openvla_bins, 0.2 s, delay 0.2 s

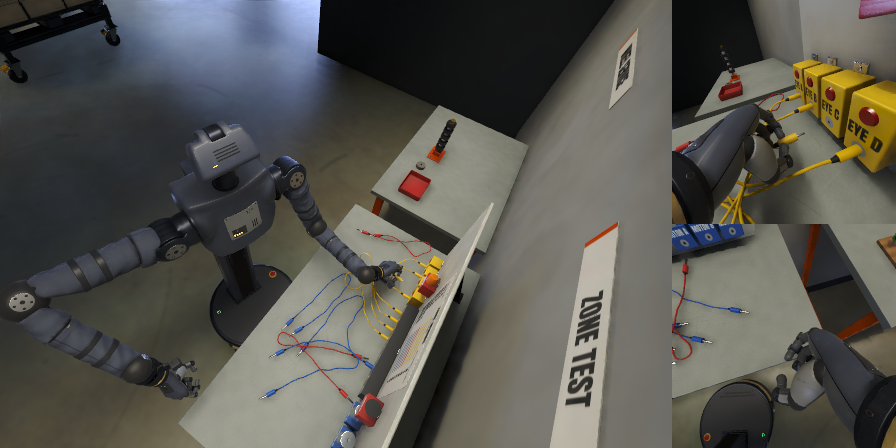R -457 496 1029, 22 3 97, 28 96 -9, 13, tips 17 27 107, 17 67 107, 7 44 74, -10 40 66, -21 39 59. L 274 245 1403, 42 59 69, -59 75 -29, 0, tips 18 -38 105, 18 -61 107, 6 -45 63, -10 -43 56, -22 -42 51. Base. Camera 1311, 11 -56 -82

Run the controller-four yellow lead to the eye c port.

128 128 128 128 128 128 36 128 128 128 128 128 128 128 128 128 128 128 128 128 128 128 132 130 128 128 128 127 0 128 130 130 128 126 130 128 128 128 128 128 128 128 128 128 128 128 128
